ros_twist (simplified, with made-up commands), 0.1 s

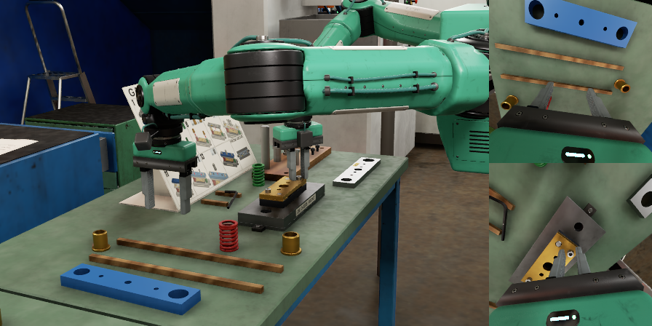R 498 -58 72, 0 -2 -100, -65 -76 2, 21. L 596 371 121, 1 0 -100, 100 0 1, 68. Base. Camera -46 1349 513, 42 -87 -26, -90 -43 -3

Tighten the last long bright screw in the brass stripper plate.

right_twist: {linear: {x: -0.001, y: 0.000, z: 0.000}, angular: {x: 0.00, y: 0.01, z: 2.22}}
right_gripper: {position: 0.021}
left_twist: {linear: {x: 0.000, y: 0.000, z: 0.000}, angular: {x: 0.00, y: 0.00, z: 0.00}}
left_gripper: {position: 0.068}
cmd_vel: {linear: {x: 0.000, y: 0.000}, angular: {z: 0.00}}
